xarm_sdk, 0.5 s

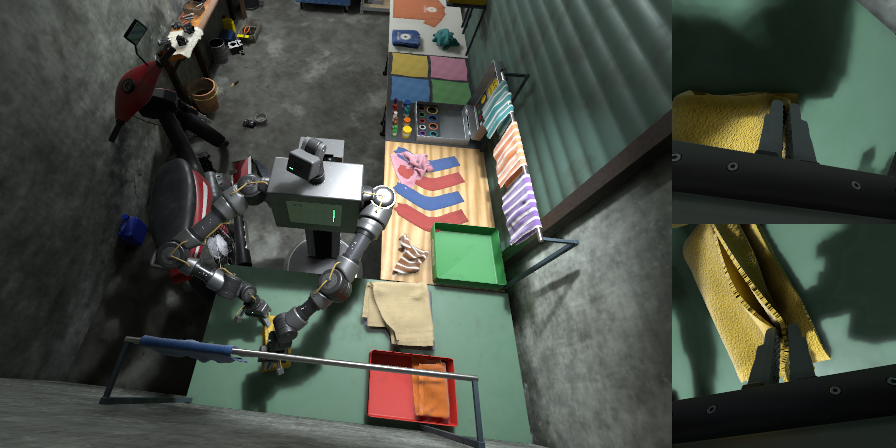R 512 -180 839, 42 36 -83, -14 -88 -45, 11. L 677 -141 842, 39 -30 -87, 7 -93 35, 5. Base. Camera 769 123 2278, -48 -3 -88, -9 100 2
right.set_servo_cartesian([511.5, -180.4, 838.7, -151.8, -18.8, -18.6])
right.set_gripper_position(82)
left.set_servo_cartesian([677.2, -140.8, 841.8, 157.9, -20.0, 12.4])
left.set_gripper_position(39)
base.move(0.0, 0.0, 0.0)

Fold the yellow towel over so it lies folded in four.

right.set_servo_cartesian([514.4, -188.7, 840.8, -151.6, -18.9, -18.6])
right.set_gripper_position(192)
left.set_servo_cartesian([678.7, -149.9, 843.3, 157.6, -19.8, 12.2])
left.set_gripper_position(194)
